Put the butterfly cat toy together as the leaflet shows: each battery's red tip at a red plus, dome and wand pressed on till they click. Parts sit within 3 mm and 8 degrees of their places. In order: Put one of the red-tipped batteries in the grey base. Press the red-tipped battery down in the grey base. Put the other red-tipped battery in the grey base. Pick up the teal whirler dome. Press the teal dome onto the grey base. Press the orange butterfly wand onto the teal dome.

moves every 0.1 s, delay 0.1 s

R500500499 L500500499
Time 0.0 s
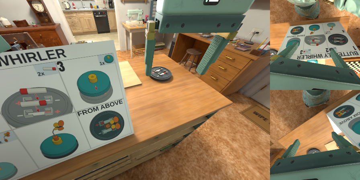C545 R522528294500600501400500496110e592492283 L444510278500600500400500496110e386492254 E498545

R500498499 L500498499
R500494499e500495498 L500494498e500492495
R500488498e500489495 L500488498e501486491
R500483497501500500500e500484493 L500483497501500500500e501481490
R500479498e499480492 L500480498e502477489
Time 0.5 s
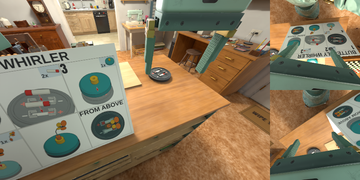C545 R522528295500600501400500496110e591492284 L444510279500600500400500496110e386491254 E498545

R500475499e499476490 L500475498e503472486
R501474498e498476490 L500473498e506466479
R501475499e499477491 L501475499e506464477
R500478500e499477492 L501477499e505469482
R500477500e498476491 L500477500501500500500e505470483
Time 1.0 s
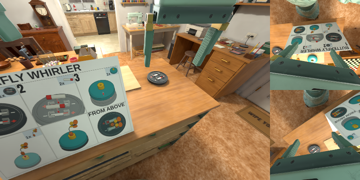C545 R522527301500600501400500496110e590492285 L444509285499600500400499496110e388487251 E498545

R500477499e498476492 L499476498e504471484
R500477499e499477492 L500474493502500500500e502473485
R500478500e498477492 L500472490503500500500e501475486
R500478500e498477492 L500471489503500500500e501475486
R500478500e499477493 L500472489502500500500e501476487
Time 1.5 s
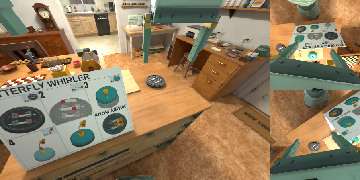C545 R522527307500600501400500496110e589492287 L444508288500600504400500496110e389485249 E498545

R500478500e499477493 L501472490502500500500e501476488
R501478500e498477493 L501472490502500500500e501476489
R501477500e498477493 L500471490503500500500e501475487
R500478500e498477494 L500472490e500476489
R500478499e498477494 L500473490502500500500e500476490
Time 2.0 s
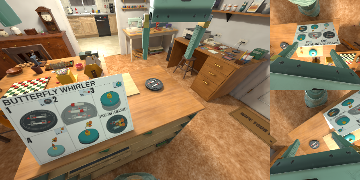C545 R522528312500600501400500496110e588492288 L444505288500600508400500496110e389483248 E498545

R500477500e498477494 L500472491502500500500e501476489
R500477500e497477494 L501472491502500500500e501475489
R500478500e497477495 L501473492502500501500e501476491
R500479500e498478495 L500475492502500501500e500477493
R500482501e499480496 L500479494e498480495
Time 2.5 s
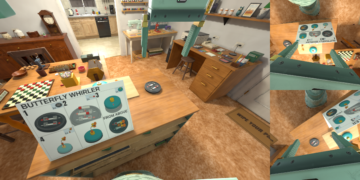C545 R521528317500600501400500496110e586491289 L444503288499599512400499496110e390481246 E498545

R500487501e499483498 L500484495501500500500e498483496
R500492501e500489499 L500489497e498489497
Le500495498
hold
hold
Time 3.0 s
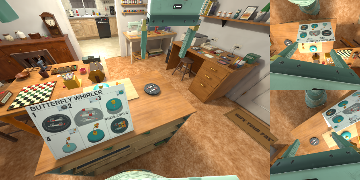C545 R521530319500600501400500496110e586491291 L443504288499599513400499496110e389482247 E498545

hold
hold
B500500502
B499500507
B499500514
B498500521
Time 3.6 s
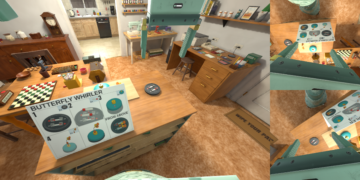C545 R521530319500600501400500496110e586491290 L444504288499599513400499496110e389482246 E498545

B497500529
B496500537
L500499499 B496499544
B496499549
B495500556
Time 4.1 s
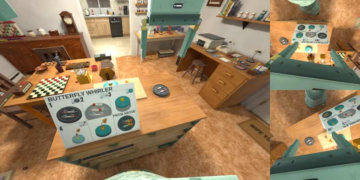C545 R521530319500600501400500496110e586491291 L444504288499599513400499496110e389482247 E498545

B494500562
B493499567
B493499571
R501499499 B493499575
B493499579
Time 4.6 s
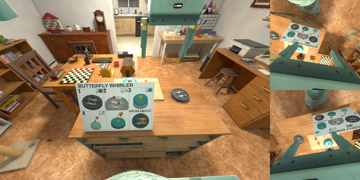C545 R521530319500600501400500496110e586491291 L444504288499599513400500496110e389482247 E498545

B492499581
B492499583
B492499585
B492499585
B492499584
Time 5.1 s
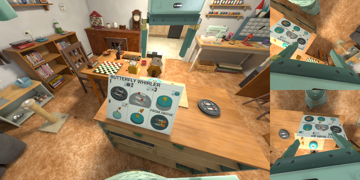C545 R521530319500600501400500496110e586491290 L444504288499599513400500496110e389482247 E498545

B492499584
B492499583
B493499580
B493499577
B493499573
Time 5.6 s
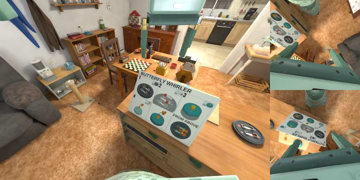C545 R521530319500600501400500496110e586491291 L444504288499599513400500496110e389482247 E498545

B493499569
B494499565
B495499559
B495500553
B495500547
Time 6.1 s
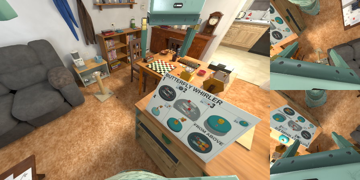C545 R521530319500600501400500496110e586491291 L444504288499599513400500496110e389482247 E498545

B496500541
B497500534
B498500526
B498499519
B499499511
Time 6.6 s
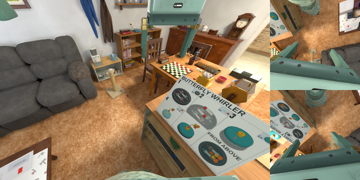C545 R521530319500600501400500496110e586491291 L444504288499599513400500496110e389482247 E498545

hold
hold
hold
hold
hold
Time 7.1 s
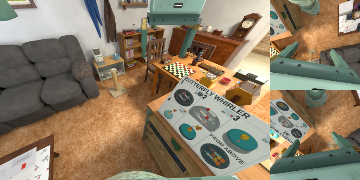C545 R521530319500600501400500496110e586491290 L444504288499599513400499496110e389482246 E498545

E496500
E479500
E450501
E416501
E386501
E366501
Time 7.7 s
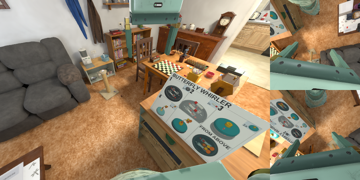C545 R506530321500600501402500479110e575491304 L435504278497599512402499479110e388482228 E488545

E358501
E363502
E382501
E412501
E448501
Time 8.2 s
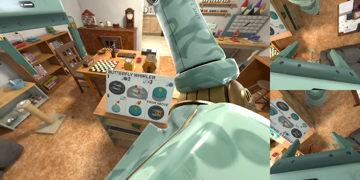C546 R445530303499600501440500420110e509491335 L420504224489599507440499420110e418482155 E447546

hold
hold
hold
hold
hold
hold
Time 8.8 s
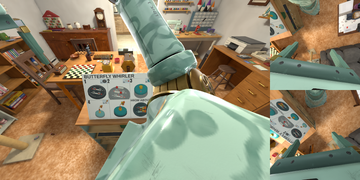C546 R433530292499600501455500411110e490491335 L423503209488599505455499411110e433482142 E437546

R501486502500501500500
R502472506500504500460
R507467516500512500460
R512470527500521500460
R515483537500527500462
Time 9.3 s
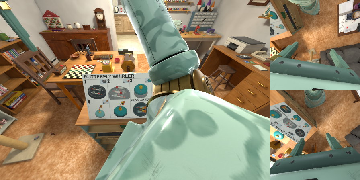C546 R435519297499600501444500417064e493487333 L423504209488599505455500411110e433482142 E437546

R517498543500531500500
R517509545501532499500
R517515544501532499500
R517520543500533499500
R518524543500533500500
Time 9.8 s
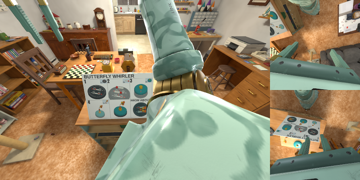C546 R443521320500600501408500461036e507489342 L423503209488599505455500411110e433482141 E437546

R518526543501532500500
R517527542501531499500
R517528541500531499500
R517528541500531500500
R517529542500531500500
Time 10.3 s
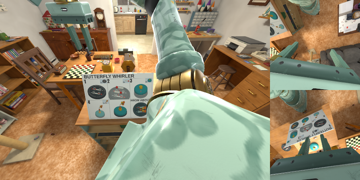C546 R452535343500600500402500520036e519501353 L423503209488599505455500411110e433482141 E437546

R517530541501530499500
R516531540501530499500
R515531539501529500500
R516532538501529500500
R516534538501528500500
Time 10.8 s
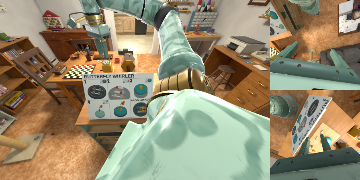C546 R460552365500600500428500569036e530514359 L423503209488599505455500411110e433482141 E437546

R515535537501527500500
R514537535500526500500
R513539533501525500500
R513540531501523500500
R512542528501520500500
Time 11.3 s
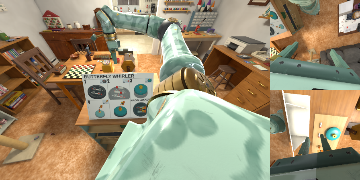C546 R468572384501600500469500595036e536525362 L423503209488599505455499411110e433482141 E437546

R510545525501518500500
R508547520501515501500
R506547515501511501500
R504539509501507501500
R501528503
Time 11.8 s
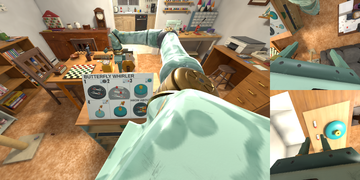C546 R472597395501600500498500600036e536533363 L423503209488599505455499411110e432482141 E437546

R499514500
R499504499500500500500
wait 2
R500500500
hold
R500506500
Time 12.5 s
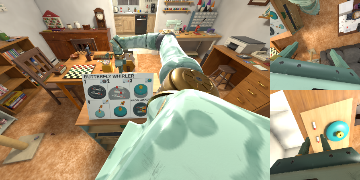C546 R472602396500600500499500600036e536535363 L423503209488599505455499411110e433482141 E437546

R500517500
R501528500
R501537500
R501542500
R501542500501500501500
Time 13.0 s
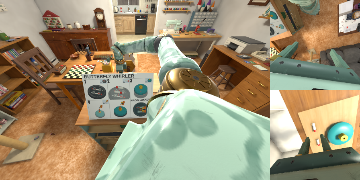C546 R472614396500600499499501600036e533539363 L423503209488599505455499411110e433482141 E437546

R501535500
R501524500e493505500
R500514499
R499507500
R500505500
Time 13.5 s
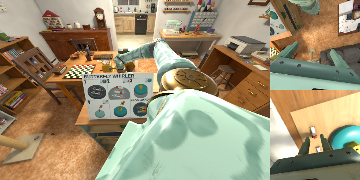C546 R472630396500600500499500600036e529543363 L423503209488599505455499411110e433482141 E437546

hold
hold
hold
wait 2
R499502499500499500500
R497505498
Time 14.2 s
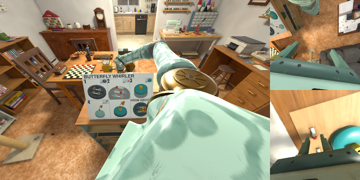C546 R472631396500600500499500600036e528544363 L423503209488599505455499411110e433482141 E437546

R496508497500499499500
R497509498500499499500
R499511499
R499511499
R500508499
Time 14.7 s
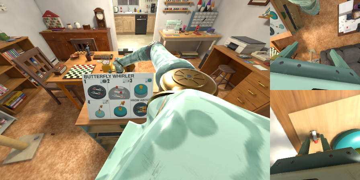C546 R470637395501600500497500600036e525546363 L423503209488599505455499411110e433482141 E437546

R500504500
hold
hold
R501500500500499500464
hold
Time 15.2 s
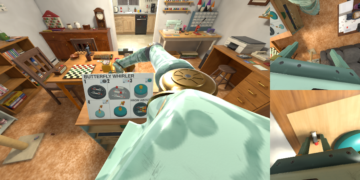C546 R470638395500600500497500600034e524547363 L423503209488599505455499411110e433482141 E437546

hold
hold
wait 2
R500488500
R500476500
R503464499
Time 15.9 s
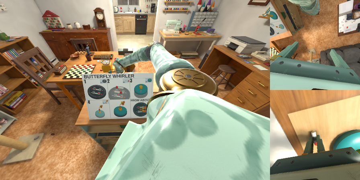C546 R470635395500600500497500600012e525546363 L423503209488599505455499411110e433482141 E437546

R508456499
R516452499
R525454498499499500500
R535459497499498500500
R543465497499497499500
